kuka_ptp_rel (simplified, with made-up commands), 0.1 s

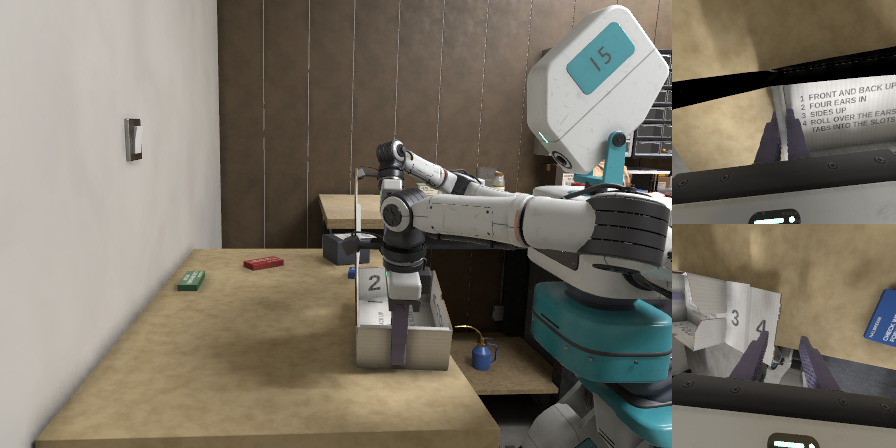R joints 103 66 -80 102 -63 92 -133, 435 -251 109, 5 42 -91, -8 -90 -42, 50. L joints 114 41 -108 94 -65 80 -137, 482 172 29, -2 -18 -98, -9 -98 18, 9. Torso joints 196. Base. Camera 636 1007 404, -5 -98 -18, -100 5 2

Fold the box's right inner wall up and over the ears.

R: PTP_REL {A1 -1.94, A2 1.08, A3 -0.52, A4 0.92, A5 -1.12, A6 -1.64, A7 -1.14}
L: PTP_REL {A1 -0.16, A2 0.49, A3 0.12, A4 0.15, A5 0.15, A6 -0.25, A7 -0.34}
L: GRIP(0.0)
